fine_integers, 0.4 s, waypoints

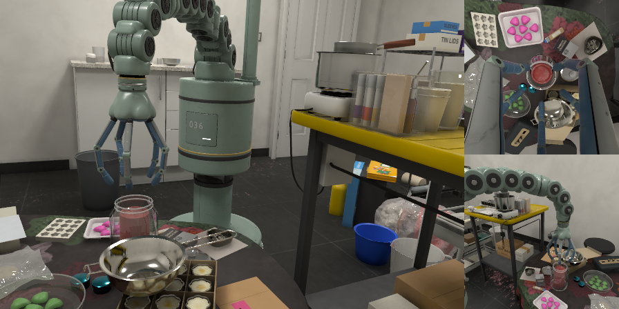R 647 80 204, 1 0 -100, 47 88 0, 85, tips 0 -49 191, 46 -15 191, 29 40 191, -29 39 191, -47 -15 191. Camera 1292 550 476, -91 -33 -26, -36 93 5
64665,8033,20441,7581,30423,40,8538,0,-4910,19111,4645,-1509,19131,2881,3966,19123,-2853,3928,19123,-4670,-1517,19122

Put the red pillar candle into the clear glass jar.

64649,7949,26690,7605,30469,-31,13363,0,-7382,19119,7038,-2264,19143,4353,5991,19135,-4324,5951,19135,-7015,-2257,19132
